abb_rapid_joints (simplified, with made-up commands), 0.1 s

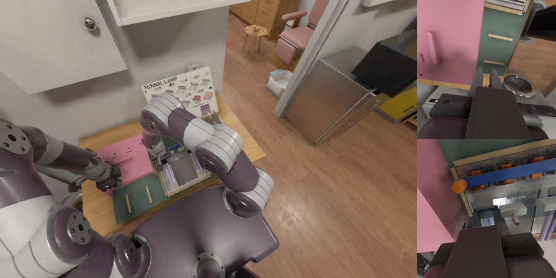R joints -30 42 29 85 0 25 31, 413 17 69, -1 -1 -100, -1 -100 1, 31. L joints 5 17 20 124 0 19 -95, 350 213 178, 0 0 -100, -100 1 0, 18. Torso joints 837. Base. Camera 4 -31 830, 48 -25 -84, -45 -89 0
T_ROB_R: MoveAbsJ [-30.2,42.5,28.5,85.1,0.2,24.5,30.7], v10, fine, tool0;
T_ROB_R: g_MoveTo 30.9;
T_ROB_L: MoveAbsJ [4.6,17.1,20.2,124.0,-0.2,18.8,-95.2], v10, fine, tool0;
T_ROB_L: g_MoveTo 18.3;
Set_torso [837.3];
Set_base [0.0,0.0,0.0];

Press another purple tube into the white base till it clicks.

T_ROB_R: MoveAbsJ [-29.5,43.6,27.8,83.6,0.1,25.4,30.0], v60, fine, tool0;
T_ROB_R: g_MoveTo 0.0;
T_ROB_L: MoveAbsJ [4.6,17.4,20.1,123.6,-0.3,19.0,-95.1], v20, fine, tool0;
Set_base [-0.1,0.0,0.0];
